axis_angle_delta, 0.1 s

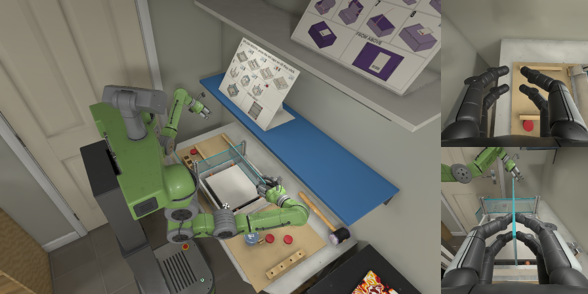R 498 -131 244, -1 98 -21, 100 1 0, 0, tips 18 -7 146, 18 6 146, -18 7 146, -18 -6 146. L 542 482 229, 64 0 -77, 1 -100 0, 18, tips 18 17 147, 18 -17 147, -18 -17 146, -18 17 146. Base. Camera -62 -707 1240, 36 61 -70, 86 -51 0

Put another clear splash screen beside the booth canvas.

right position: 4.3 1.2 0.2; rotation: -0.82 0.27 -0.50 1.8; thumb: 0.0 2.5 -1.5; index: 0.0 -3.7 -2.6; middle: 0.0 -3.6 -2.5; ring: 0.0 3.6 -2.5
left position: 0.0 0.0 0.0; gripper: 1.8; index: 0.0 0.0 0.0; middle: 0.0 0.0 0.0; ring: 0.0 0.1 0.0
base: 0.0 0.0 0.0
